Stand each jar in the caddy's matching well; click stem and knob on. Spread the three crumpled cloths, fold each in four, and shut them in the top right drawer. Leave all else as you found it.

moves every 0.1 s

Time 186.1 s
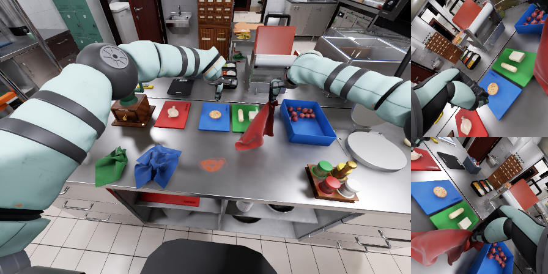C548 R566595386500600500492500600000t511533605i515543605m503542605e598546295 L512595391500600500473500404000t512467604i518460605m504459604e457532314 E506546

hold
hold
hold
hold
hold
hold
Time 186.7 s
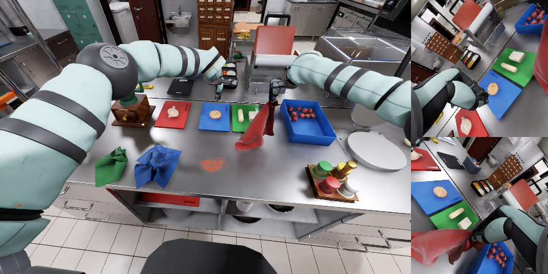C548 R566595386500600500492500600000t511533605i515543605m503542605e598546295 L512595391500600500473500404000t512467604i518460605m504459604e457532314 E506546

R497500497 L495499496t500500499i501495501m500497501
R494502495 L490500493t500510501i501485503m499487502
R490505491500499500500e500499500 L483502488t500521500i502472502m500478501
R487509488500498500500 L475504483t500522500i501473500m500480500
R484512485500498500500 L469505479t500515500i499482498m500484500
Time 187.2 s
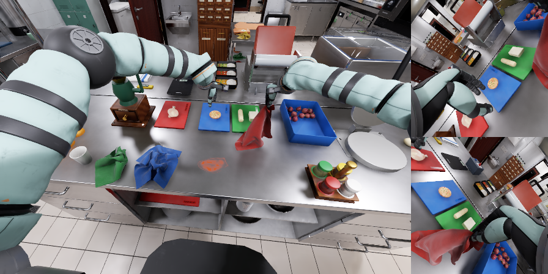C548 R563598383500600500491500600000t511533605i515543605m503542605e599546294 L505597387500600501473501404032t512484604i520438608m504441606e449526314 E506546

R481514483500497500500 L466505477500499500500i499493498m500492500
R480515483500497500500 L465507477t501502500e475482494
R481515483500498500500 L465507477499499500500
R481515483500498500500 L465507476t501499500
R481515483499497500500 L465507476t500499500i499501500e469495494
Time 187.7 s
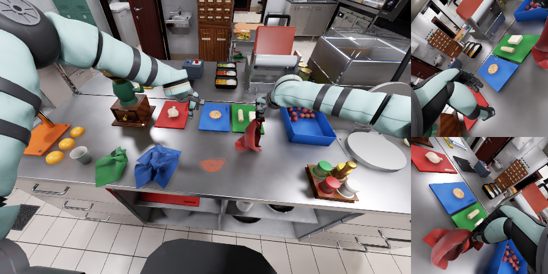C547 R552608374500600500486500599000t511533605i515543605m503543605e601549293 L485601374500600501475501403045t513490604i518431606m504433606e434516310 E506546

R481515483499497500500 L465507476t500499500e463500493
R481515483500498500500 L465507477499499500500
R481515483500498500500 L465507477
R482515483500497500500 L466507476e466506490
R482515484500497500500 L466507477500499501500e463509488
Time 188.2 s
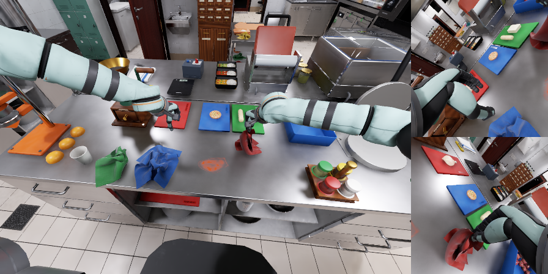C548 R543616366500600500482500598000t510534605i515543605m503543605e600553294 L469605363500600500475500403044t513489604i518432606m504433606e414516305 E506546

R482516484500498500500 L466507477e465509486
R482516484500498500500 L466508477e464511483
R482516484500497500500 L466507477e465512481
R482516484 L467507477499499500500e464515478
R482515484500498501500 L468507477
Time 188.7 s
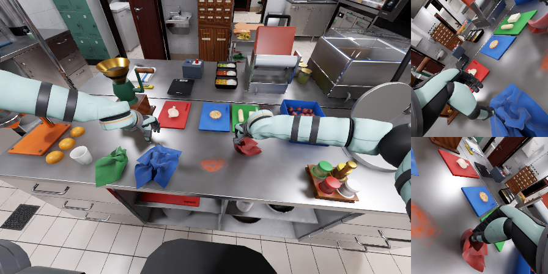C547 R532627357500600500477500597000t510534605i515543605m503543605e597559295 L448610350500600500477500403044t513489604i518432606m504433606e394523294 E506546

R482517485500497501500 L470507479e472512476
R483517485 L475505482e477511478
R483516485500498500500 L482503487
R483516485500498500500 L490501492
R483517485500497500500 L496500496500499500500
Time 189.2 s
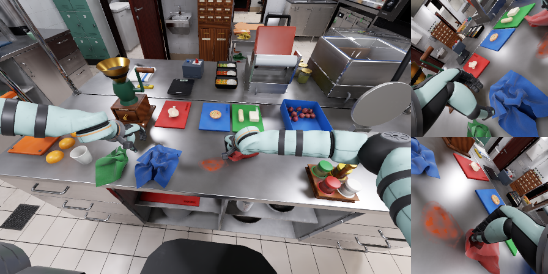C547 R522636350500600500473500596000t510534605i515542605m503543605e593567296 L438613343500600500477500403044t513489604i518432606m504433606e383527284 E506546

R484517485
R484516485500498500500
R483517485500498500500
R482516485500497500500e487513501
R482516484e487512500
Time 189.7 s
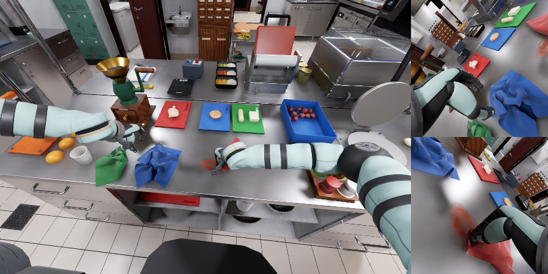C547 R513646342501600500469500595000t510534605i515542605m503543605e587575297 L438613343500600500478500402044t513489604i518432606m504433606e383527284 E506546

R482515484500497500500
R482513484500496501500
R483511484500497501500
R486508486501497500500
R491505490
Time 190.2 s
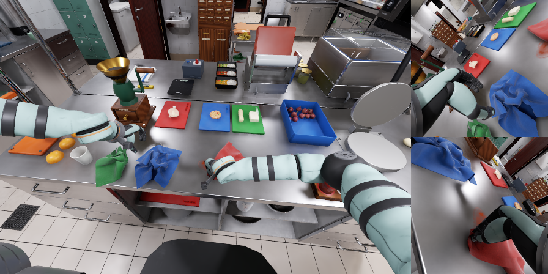C547 R503654334500600500463500593000t510534605i515542605m503543605e580582296 L438613343500600500478500402044t513489604i518432606m504433606e383527284 E506546

R494502493500498500500
hold
R500499498
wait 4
R501499499 L502498499
L503498499
